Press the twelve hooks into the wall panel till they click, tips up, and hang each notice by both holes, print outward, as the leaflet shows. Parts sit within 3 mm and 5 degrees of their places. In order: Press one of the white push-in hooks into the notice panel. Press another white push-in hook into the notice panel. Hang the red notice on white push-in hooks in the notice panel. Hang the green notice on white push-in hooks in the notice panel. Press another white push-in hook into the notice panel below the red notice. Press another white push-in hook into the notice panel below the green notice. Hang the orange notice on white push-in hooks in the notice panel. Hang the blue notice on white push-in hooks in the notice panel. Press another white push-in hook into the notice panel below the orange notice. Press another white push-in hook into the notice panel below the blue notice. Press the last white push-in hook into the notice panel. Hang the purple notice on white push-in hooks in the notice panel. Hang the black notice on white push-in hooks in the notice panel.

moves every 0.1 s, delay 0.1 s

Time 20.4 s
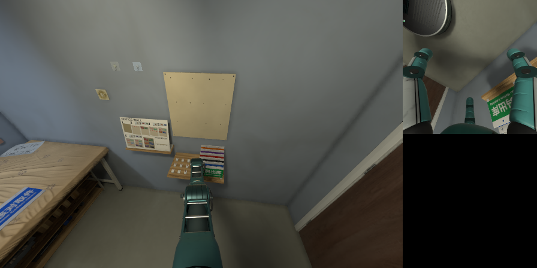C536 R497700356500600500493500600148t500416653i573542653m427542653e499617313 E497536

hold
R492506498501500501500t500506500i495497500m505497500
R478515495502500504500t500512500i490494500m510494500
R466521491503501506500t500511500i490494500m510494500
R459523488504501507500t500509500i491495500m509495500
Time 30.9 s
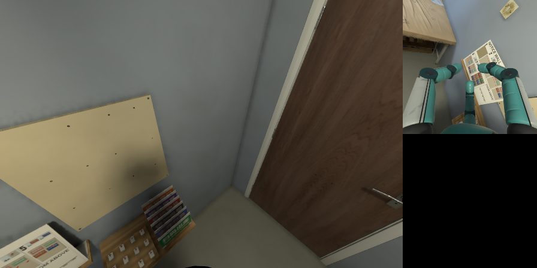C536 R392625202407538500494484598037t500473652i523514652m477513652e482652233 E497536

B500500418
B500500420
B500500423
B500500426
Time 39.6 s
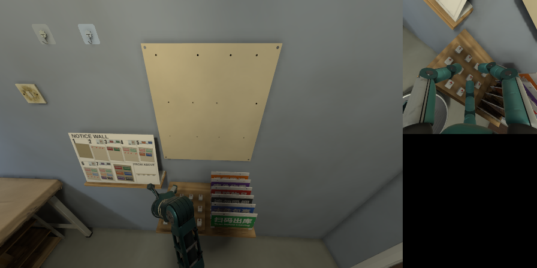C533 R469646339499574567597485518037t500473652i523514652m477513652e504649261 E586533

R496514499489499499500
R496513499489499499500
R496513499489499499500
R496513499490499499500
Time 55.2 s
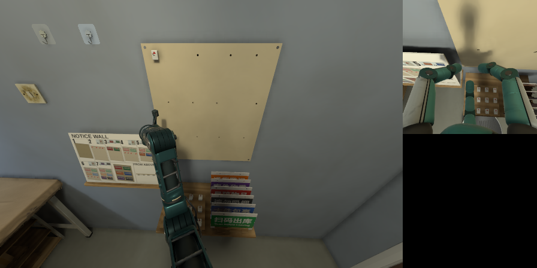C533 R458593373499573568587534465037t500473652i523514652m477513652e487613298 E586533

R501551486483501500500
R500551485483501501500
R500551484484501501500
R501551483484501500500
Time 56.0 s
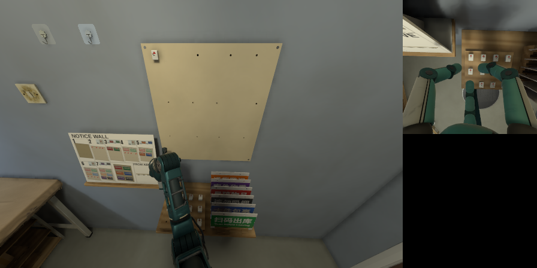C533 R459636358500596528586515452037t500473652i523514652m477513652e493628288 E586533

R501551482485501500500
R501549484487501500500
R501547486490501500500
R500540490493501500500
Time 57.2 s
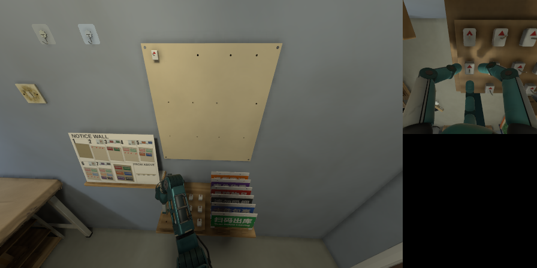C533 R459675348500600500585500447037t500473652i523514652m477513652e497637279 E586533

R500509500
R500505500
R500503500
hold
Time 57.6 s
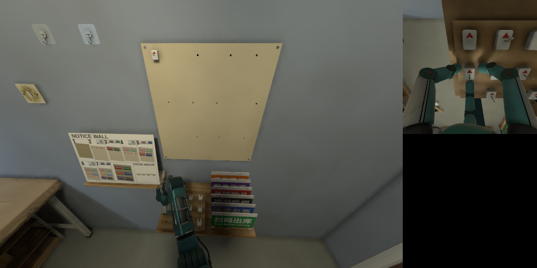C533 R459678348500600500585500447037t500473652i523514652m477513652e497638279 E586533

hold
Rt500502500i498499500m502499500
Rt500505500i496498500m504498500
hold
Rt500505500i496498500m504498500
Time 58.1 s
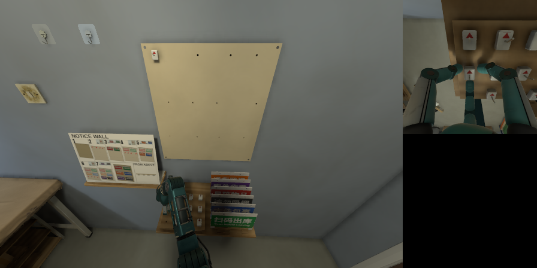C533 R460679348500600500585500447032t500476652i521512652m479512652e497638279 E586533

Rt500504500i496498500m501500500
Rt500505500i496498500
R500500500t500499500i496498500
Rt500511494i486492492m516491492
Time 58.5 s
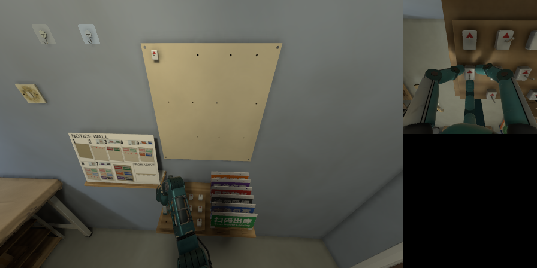C533 R459679348500600500585500447027t500480653i518511653m480512653e497638279 E586533

Rt500521489i475486483m528484483
Rt500523487i473485481m529483481
R500498500t500522488m527484482
R500492500m526485483
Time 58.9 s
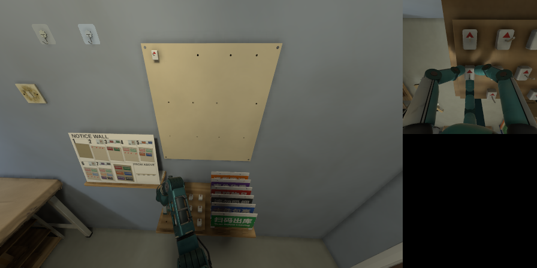C533 R459679348500600500585500448022t500481651i516509651m483510651e497638279 E586533

R500484501
R501471502501500500500
R502460503503500500500
R505452507507500500500
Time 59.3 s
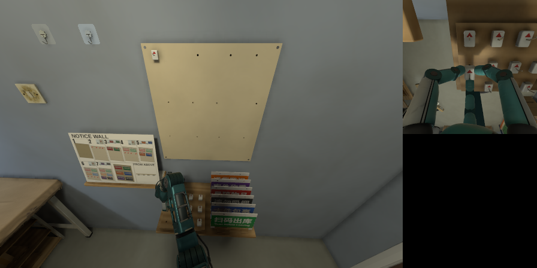C533 R460669348500600502585501447022t500481651i516509651m483510651e497637280 E586533

R509450510510499500500t500524486i471483479m529483479
R510448511512499500500t500527484i468481475m532481475
R511448511513500500500t500530481i465480471m535479471
R512448511514500499500m535479472
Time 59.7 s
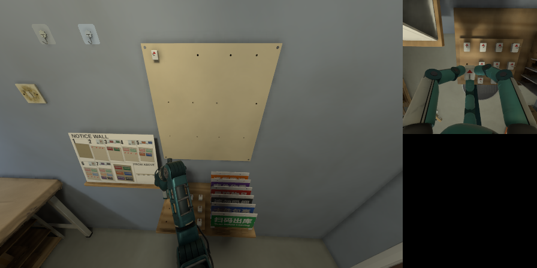C533 R463647353499598518586510449021t500481651i516509651m483510651e496633284 E586533

R512449510514500499500m534480473
R512449510515500500500t500527484i468481474m532481476
R512449509515499500500t500522488i474484481m526484483
R512448508515500500500t500521489i475485483m525485484
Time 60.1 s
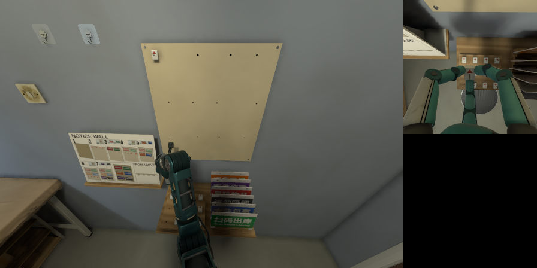C533 R468627358499593537586520452021t500481651i516509651m484510651e496629289 E586533

R513449508515500499500i475485483m525485484
R513449507515500499500i475484483m525485484
R513449507515500500500
R513449506516500500500
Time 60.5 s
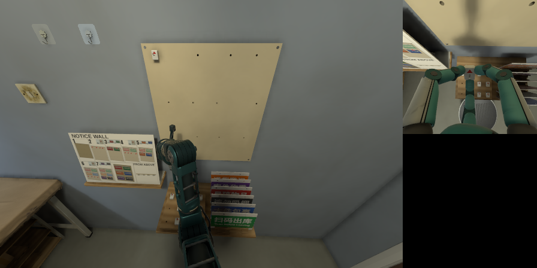C533 R474601362499580560586531459021t500481651i516509651m483510651e497622295 E586533

R514449505516500499500
R513448504516500499500
R513449504516500500500
R513449504515501500500i475484483m525484484
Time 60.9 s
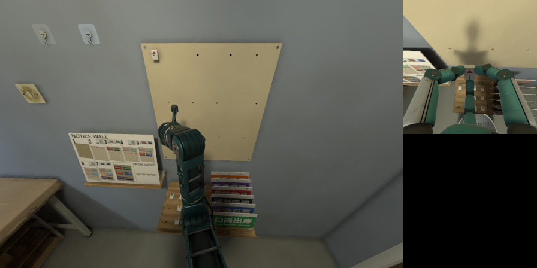C533 R480578365499564577586540468021t500481651i516509651m483510651e498614301 E586533

R513449503515501499500i475484483m525484484
R514449502516500499500i475484483m525484484
R514449502516500500500i475484483m525484484
R514449502516501500500i475484483m525484484
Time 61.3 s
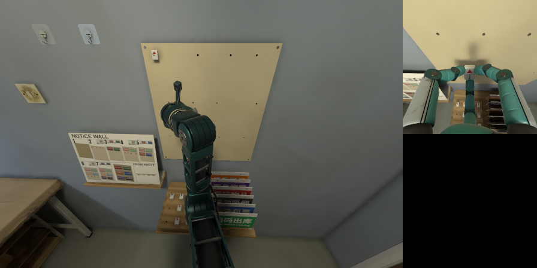C533 R485558367500547588586545476021t500481651i516509651m483510651e501604307 E586533

R513450501516501499500i475484483m525484484
R513450501516501499500i475484483m525484484
R513450502516501499500i475484483m525484484
R513450502516500499500i475484483m525484484
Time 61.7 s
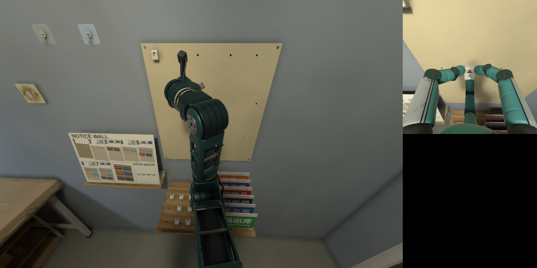C533 R492532368502522598586549488021t500481651i516509651m483510651e505595311 E586533

R513451504515501499500i475484483m525484484
R512456507514501500500t500523488i473483481m526483482
R510464509512501500500t500526485i470481477m530481478
R506479511507500499500t500529483i467479473m533479475
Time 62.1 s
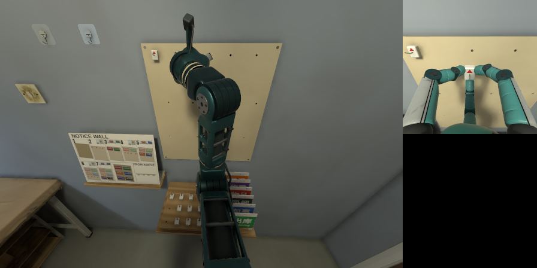C533 R497511370503500600586550497021t500481651i516509651m483510651e510586314 E586533

R503493513t500530482i466478471m534479473
Rt500528483i468479474m531480476
R500501502t500522488i474483481m525484483
Ri475483482m524484484
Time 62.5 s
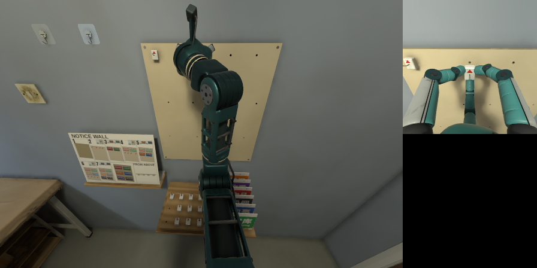C533 R498507374503497600587550499021t500481651i516509651m484509651e512584314 E586533

Rt500521489i475483482m524484484
R500499501i475483482m524484484
R500499507i475483482m524484484
R500498512500500499500i475483482m524484484
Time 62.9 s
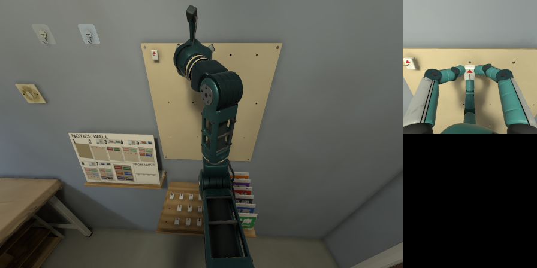C533 R498507375503496600587550499021t500481651i516509651m483510651e512584314 E586533

R500498513i475483482m524484484
R501499511i476483482m524484484
R501500509i476483482m524484484
R500500507i476483482m524484484
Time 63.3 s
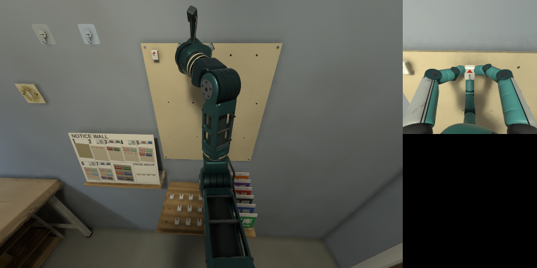C533 R499507380503497600587549499021t500481651i516509651m483510651e513583314 E586533

R500500505i476482482m524484484
R500500505i476482482m524484484
Ri476482482m523484484
R500500501i476482482m523483484
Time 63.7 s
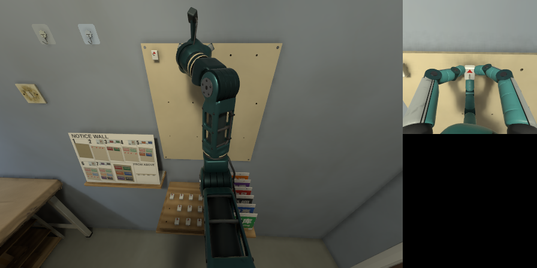C533 R498507383503496600587549499021t500481651i516509651m483510651e513583314 E586533

Ri476482482m523483484
Ri476482482m523483484
R500500500i476482482m523483484
R500500503i476482482m523483484
R500499506i476482482m523483484
R500499508t500522488i476482482m523483484
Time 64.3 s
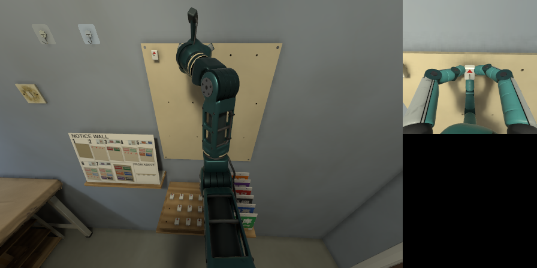C533 R498507384503496600587549499021t500481651i516509651m483510651e513582314 E586533

R500500510t500523487i474481480m525482482
R501501514t500526485i471479476m528480479
R501501516t500528483i468478473m532479476
R500501516t500529482i465480472m535480472
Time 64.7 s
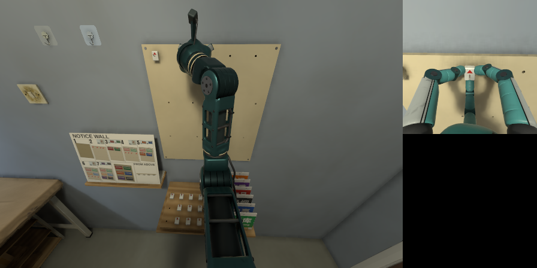C533 R498506386502496600587549500021t500481651i516509651m483510651e513582316 E586533

R500501514
R500501509
R499501502
R499500498
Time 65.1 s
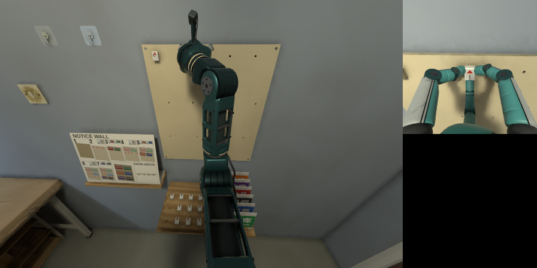C533 R498507386503496600587549500020t500482651i516509651m484509651e513582316 E586533

R499500495
hold
R499500495
hold
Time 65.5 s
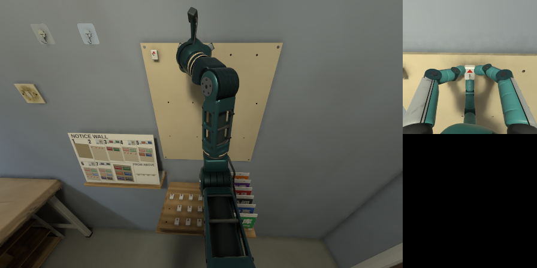C533 R499507384503496600587549499020t500482651i516509651m484509651e513582314 E586533

hold
Rt500516492i480489488m519489489
Rt500499500i499500500m501500500
Ri501500500m499500500
Rt500499500i501500500m499501500
Rt500499499i501500499m499501499
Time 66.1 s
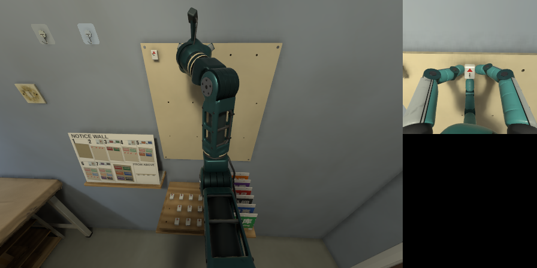C533 R498507383503497600587549499025t500479652i518511652m483510651e513582314 E586533

R500499498t500498499i501501499m498501499
Rt500497500i502501499m497502500
Rm498501500
Rt500498501i503502501m498501501
Rt500497501m498501501
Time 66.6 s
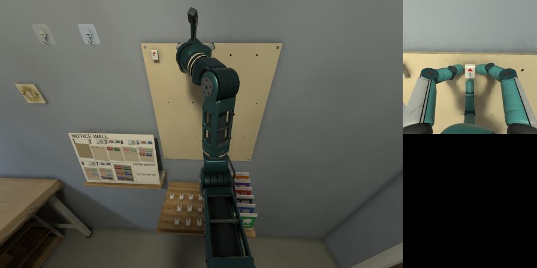C533 R498507383503496600587549499030t500476651i520512651m480512651e513582314 E586533

R500500494i503501501m497502501
R499500485
R499504479498500500500t500499500
R499511476496500500500
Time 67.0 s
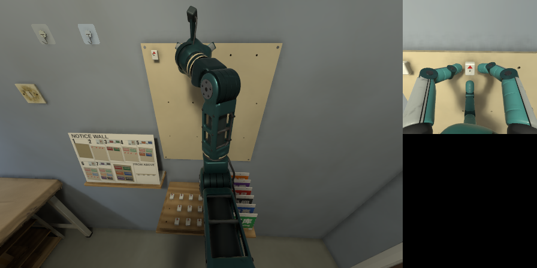C533 R498507379503497600587549499036t500474652i523513652m477513652e512583314 E586533

R498523480492499500500
R497535489488499501500
R495543498486499501500
R492547503485499501500
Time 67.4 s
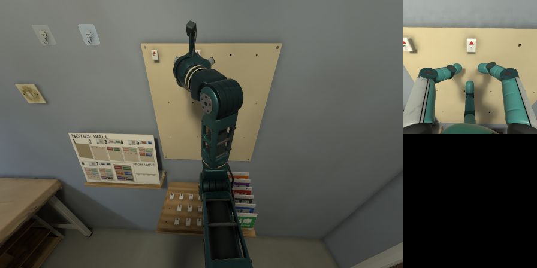C533 R497519372502510599587549494037t500473652i523513652m477513652e512587314 E586533

R489548506485499501500
R488548507485499501500
R487549507485499501500
R486550507485499501500
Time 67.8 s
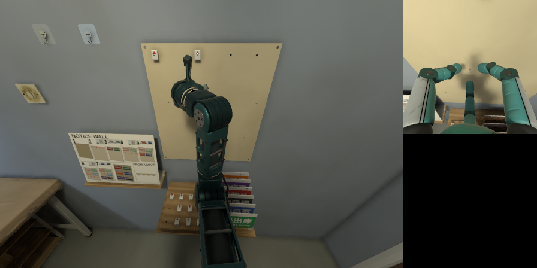C533 R493538374500529596587548485037t500473652i523513652m477513652e509596311 E586533

R486550507485499501500
R486550506485499501500
R486550505485499500500
R486551503486499500500
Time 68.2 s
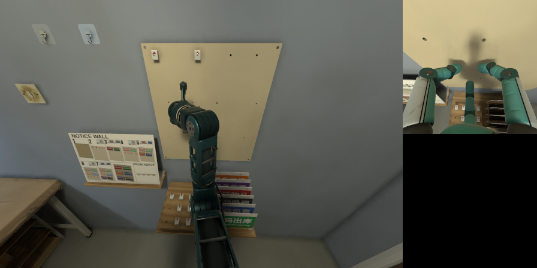C533 R487561377498550587586545476037t500473652i523513652m477513652e505604307 E586533

R487551502486499501500
R487551502486500501500
R487551501486500501500
R488551499486499501500
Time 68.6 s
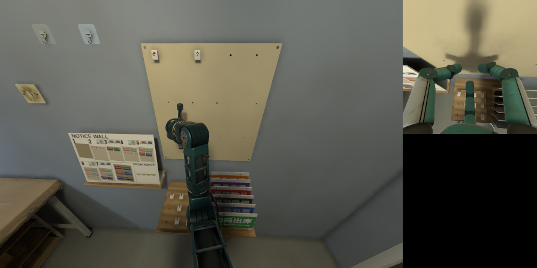C533 R480587378497569572586538467037t500473652i523513652m477513652e503613303 E586533

R488551497486499501500
R488551495487500500500
R489551493487500500500
R490551491487500501500
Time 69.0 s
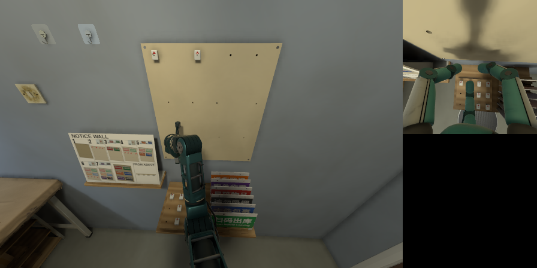C533 R476607376496581558586532461037t500473652i523513652m477513652e501620298 E586533

R491550490487500501500
R491550488487500501500
R491550486487500501500
R491550485487500501500
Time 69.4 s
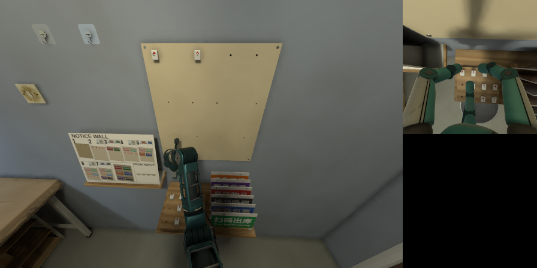C533 R471630371496591541586524455037t500473652i523513652m477513652e501627292 E586533

R492549485486501501500
R492548485486501500500
R490544487486500501500
R487538492487500502500
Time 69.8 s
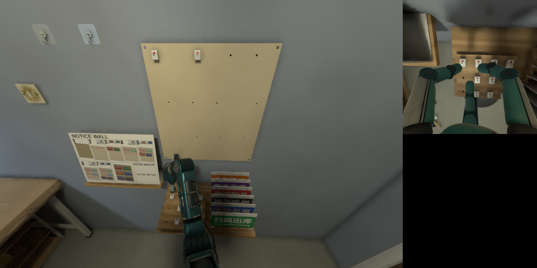C533 R467655363495598518585513450037t500473652i523513652m477513652e500631288 E586533

R486530499488501501500
R485523507490501501500
R489520508494501501500
R495520504
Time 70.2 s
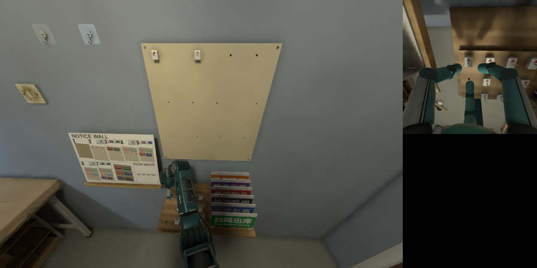C533 R461668363494600501585506447037t500473652i523513652m477513652e498627291 E586533

R499516500
R501508499
hold
hold
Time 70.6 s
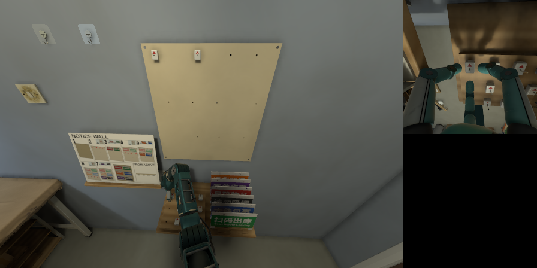C533 R460673363493600500585506447037t500473652i523513652m477513652e498627291 E586533

hold
R500506502
R500512502500500501500
R500512501
R500509501
